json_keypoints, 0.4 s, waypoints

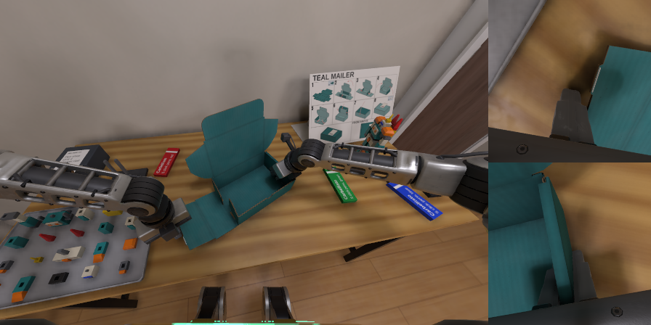R 506 -118 780, 40 28 -87, 57 -82 0, 9. L 279 194 777, 0 0 -100, 57 -82 0, 0. Base. Head 0 48. Camera 118 0 1263, 67 0 -74, 0 -100 0
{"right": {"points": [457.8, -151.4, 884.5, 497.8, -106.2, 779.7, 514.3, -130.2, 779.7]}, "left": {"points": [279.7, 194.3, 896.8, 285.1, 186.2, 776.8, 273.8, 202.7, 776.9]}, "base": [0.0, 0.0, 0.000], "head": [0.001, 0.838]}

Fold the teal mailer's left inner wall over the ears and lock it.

{"right": {"points": [455.2, -152.1, 877.2, 499.3, -109.2, 773.6, 510.6, -125.7, 773.6]}, "left": {"points": [283.4, 185.3, 906.2, 288.8, 177.2, 786.2, 277.3, 193.9, 786.2]}, "base": [0.1, 0.0, 0.000]}
